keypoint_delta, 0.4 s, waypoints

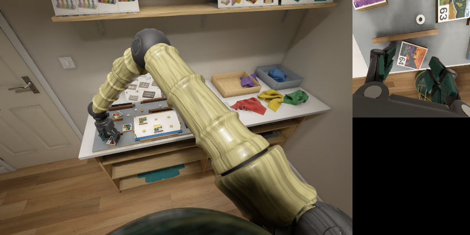R -394 738 584, 0 100 0, 98 0 -19, 70. Base. Head -24 44. Camera 1651, 0 70 72, 100 0 0

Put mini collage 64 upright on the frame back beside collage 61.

R500527498504499498496499500 B500500500 E501500
